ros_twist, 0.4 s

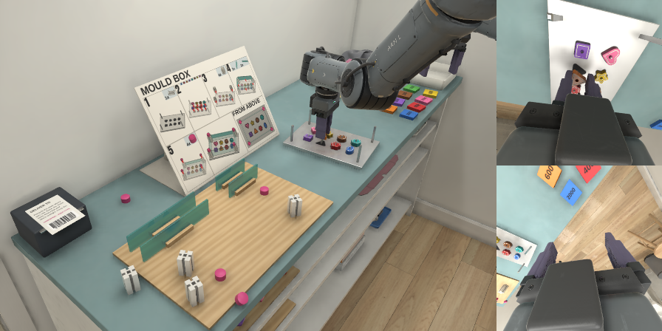R 619 -169 197, 0 0 -100, 0 -100 0, 94. L 562 221 51, -2 -1 -100, 71 -70 0, 27. Base. Camera -431 673 655, 81 -18 -57, -21 -98 1

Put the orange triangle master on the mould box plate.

right_twist: {linear: {x: 0.000, y: 0.000, z: 0.000}, angular: {x: 0.00, y: 0.00, z: 0.00}}
right_gripper: {position: 0.094}
left_twist: {linear: {x: 0.001, y: -0.001, z: -0.005}, angular: {x: 0.00, y: 0.00, z: 0.00}}
left_gripper: {position: 0.000}
cmd_vel: {linear: {x: 0.000, y: 0.000}, angular: {z: 0.000}}
